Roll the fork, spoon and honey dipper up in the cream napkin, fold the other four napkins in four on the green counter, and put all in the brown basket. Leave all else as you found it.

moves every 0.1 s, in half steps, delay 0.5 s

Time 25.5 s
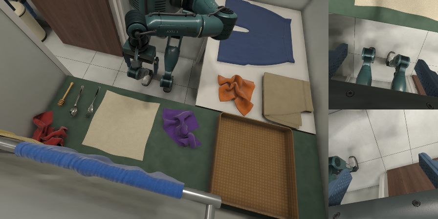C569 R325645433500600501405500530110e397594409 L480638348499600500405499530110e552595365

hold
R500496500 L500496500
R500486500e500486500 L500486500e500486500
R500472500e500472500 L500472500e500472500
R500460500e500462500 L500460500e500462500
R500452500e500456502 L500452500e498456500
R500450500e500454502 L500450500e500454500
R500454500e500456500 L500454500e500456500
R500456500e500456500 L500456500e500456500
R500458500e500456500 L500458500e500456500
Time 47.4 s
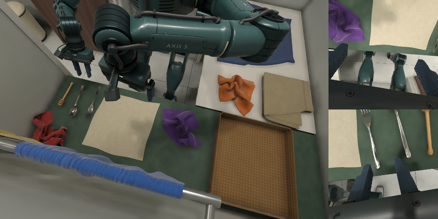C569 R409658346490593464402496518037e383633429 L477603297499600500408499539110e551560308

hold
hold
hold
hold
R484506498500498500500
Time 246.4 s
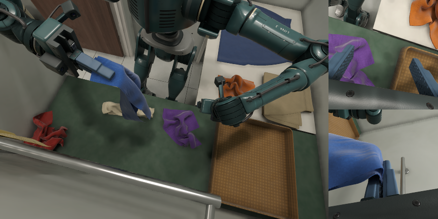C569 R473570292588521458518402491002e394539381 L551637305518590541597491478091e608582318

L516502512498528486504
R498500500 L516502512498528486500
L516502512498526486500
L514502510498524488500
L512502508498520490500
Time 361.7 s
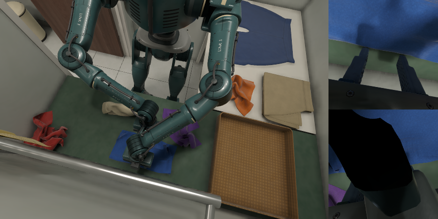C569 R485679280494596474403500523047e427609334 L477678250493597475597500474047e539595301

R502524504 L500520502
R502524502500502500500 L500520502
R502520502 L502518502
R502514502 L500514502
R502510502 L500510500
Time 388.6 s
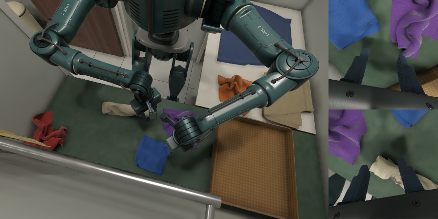C569 R488659305508599490422500437046e414598335 L520652272500600499583501555045e584577306

R520500518502470502500 L554506535500470500500
R522502518500470502500 L552510536500470500500
R522504518500472502500 L552512536500472500500
R520504518502474502500 L548512536502474500500
R518502516502478502500 L542512532502476500500e536504538
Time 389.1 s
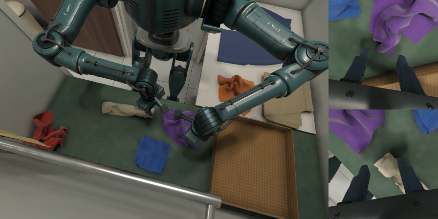C569 R494659310509599494443500418046e417596334 L535653280500600500565500576045e598578315

R514502510500482500500 L530510524500482498500e526500528
R510502506500488500500 L520506516500490500500
L510504510502494500500
hold
R500500500500500500500
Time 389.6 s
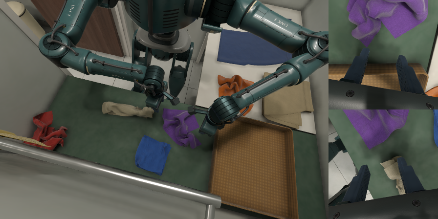C569 R499660314509600497465500406046e422597333 L548656289499600500543500590045e611581326

hold
L500500500500502500500
L500500500500508500500
L500500500500514500500
L500502500500524500500
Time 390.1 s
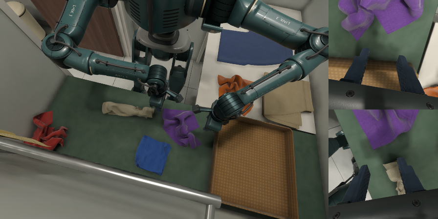C569 R501660315509600497470500404046e423597332 L551657292500600500538500593045e613581329

L498504500500530500500
L498506500500532500500
L498506502500534500500
L496508502500534500500
L496510504498532500500
L496512504500532500500
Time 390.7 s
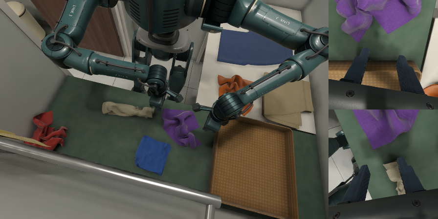C569 R501660315509600497470500404046e423597332 L551657292500600500550500586045e613581329

L498512504500534500500
L496514502500534500500e498496496
L496516504500532500500e492496492
L494516504500532500500
L494516504500532500500
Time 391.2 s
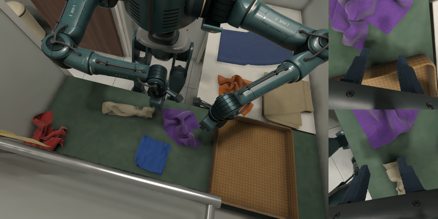C569 R501660315509600497470500404046e423597332 L550659292500600500574500567045e612582328

L496518506500534500500
L496518506500534500500
L494518504500532502500
L494520504500532502500
L496522504500532500500
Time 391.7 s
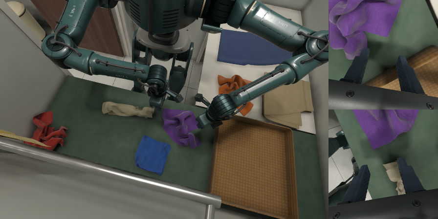C569 R501660315509600497470500404046e423597332 L549663293500600500591500540045e611582326

L494522506500534500500
L494524506500534500500
L494528506500532500500
L494534508500532500500
L492536508500532500500
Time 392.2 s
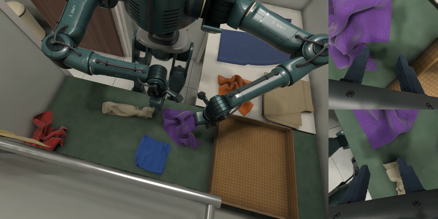C569 R501660315509600497470500404046e423597332 L547669294500600500599500510045e609584324

L492536508500530500500
L494534506500526500500e490520492
L496528504500520500500
R500500500 L496518502500514500500
L498508502
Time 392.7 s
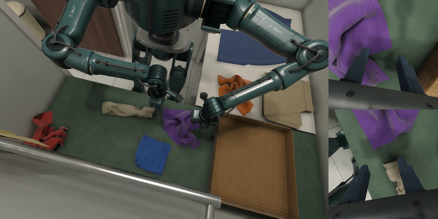C569 R501660315509600497470500404046e423597332 L546677296500600500598500479045e607587321

hold
hold
L500500500
hold
L502502498
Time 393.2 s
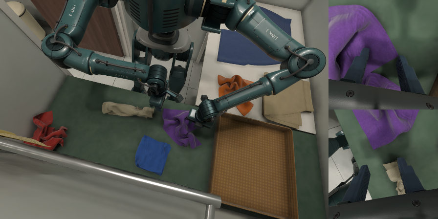C569 R501660315509600497470500404046e423597332 L544684297500600500592499460045e604590320

L502506498
L504506500
L504506500
L502506500
L500506500
L500506500
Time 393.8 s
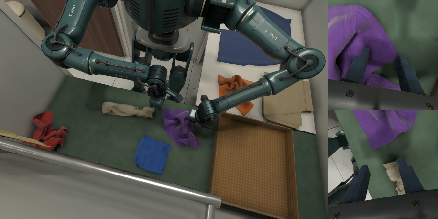C569 R501660315509600497470500404046e423597332 L544684297500600500592499460045e604590320

L500506500
L500504500
L500504500
L500506500
L500500500500500500497
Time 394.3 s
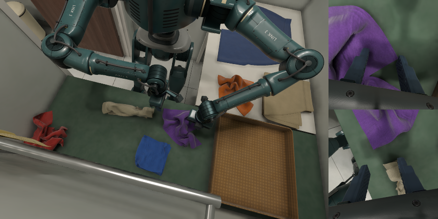C569 R501660315509600497470500404046e423597332 L545686297500600500592499460045e604591320

hold
hold
hold
hold
hold
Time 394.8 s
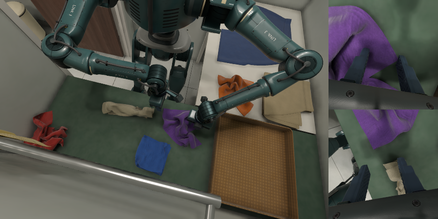C569 R501660315509600497470500404046e423597332 L545687297500600500592500460043e604591319

L500500500500500500503
L500502498
L500504498
L500504500500500500497
L500506500500500500492
hold
L502506500500500500497
hold
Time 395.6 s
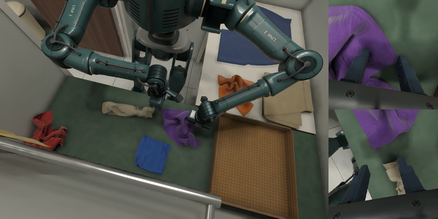C569 R501660315509600497470500404046e423597332 L545687297500600500592500460045e604591319

L502506500500500500494
hold
L502506500500500498496
hold
L502506500500500500494
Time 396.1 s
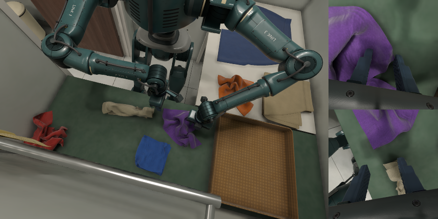C569 R501660315509600497470500404046e423597332 L545687297500600499592500460034e604591319

hold
L504504502500498500496
L504506502
L502506502500500498495
hold
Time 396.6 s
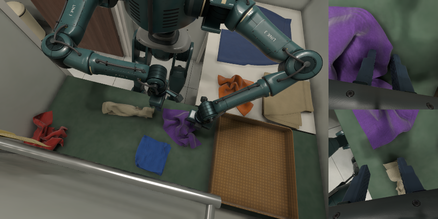C569 R501660315509600497470500404046e423597332 L544687297500600499592500460021e604591319

L502506500502500500495
L502506500502500500495
L504506500
hold
hold
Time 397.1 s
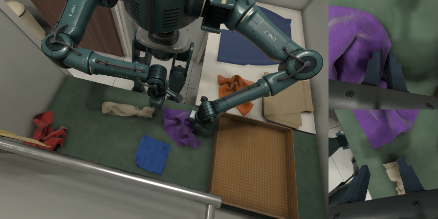C569 R501660315509600497470500404046e423597332 L545687297500600499592499460010e604591319

hold
hold
hold
hold
hold
hold
hold
hold
hold
hold
hold
hold
L504508500
hold
L504506500
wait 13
L504508500
hold
L504506500
hold
hold
hold
hold
hold
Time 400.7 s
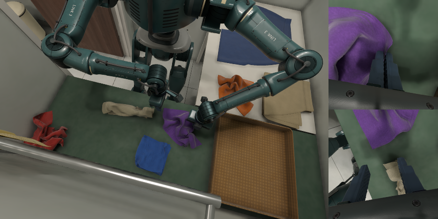C569 R501660315509600497470500404046e423597332 L545687297500600500592500460002e604591320

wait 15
L504496500500496500500
L506484500500490498500
L506466498500486498500
L508452496500482500500
L512450496500478500500
L514452496500476500500
L516454494500474500500
L516456492502470500500
L520458490500470500500
